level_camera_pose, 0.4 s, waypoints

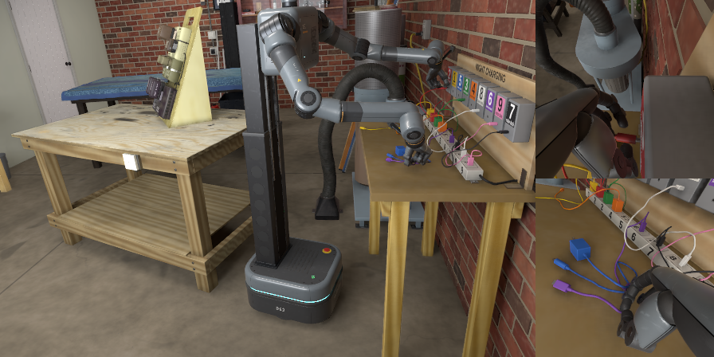R 488 555 1336, -21 94 27, 87 6 48, 0, tips 18 45 108, 25 57 109, 6 45 64, -14 43 56. L 858 411 1963, 46 86 -23, 24 -37 -90, 12, tips 17 -26 107, 26 -66 109, 6 -44 75, -13 -40 68. Base. Camera 1438, -3 39 92, 100 8 0
R622639584479594527587506548000t500500500i500500500m500500500r500500500 L714603741546586477524463410012t500500500i500500500m500500500r500500500 B500500500

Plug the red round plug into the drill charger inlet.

Rt502516489i499485490r500499501 L707596743546586477524463410013r500500499
